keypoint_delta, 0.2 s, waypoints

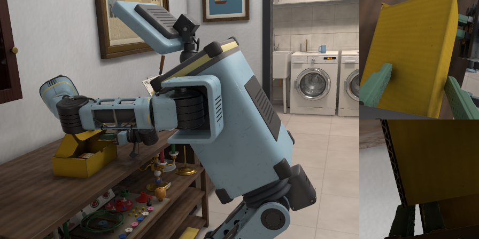R -348 446 1533, -95 7 29, -29 4 -96, 13. L -403 384 1435, 27 90 35, 94 -16 -30, 73. Base. Camera 1344, -1 25 97, 100 5 0

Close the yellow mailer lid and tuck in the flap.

R500500500501500505498501495 L499503499496501501504500498 B500500500
